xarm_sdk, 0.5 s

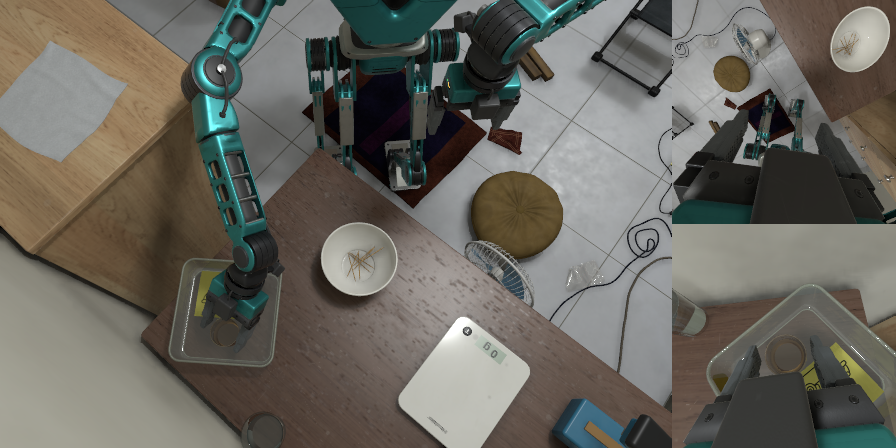R 702 -394 53, 50 -41 -76, -64 -77 0, 69. L 438 51 308, 0 0 -100, 0 -100 0, 94. Camera 850 -195 1024, -33 3 -94, 9 100 0
right.set_servo_cartesian([702.4, -393.7, 52.6, -179.7, -40.4, -40.2])
right.set_gripper_position(625)
left.set_servo_cartesian([437.9, 50.9, 308.0, 180.0, 0.0, 0.1])
left.set_gripper_position(850)

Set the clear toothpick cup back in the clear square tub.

right.set_servo_cartesian([663.8, -361.6, 128.4, -179.9, -40.2, -40.0])
right.set_gripper_position(761)
left.set_servo_cartesian([437.6, 51.1, 307.9, 180.0, -0.1, 0.1])
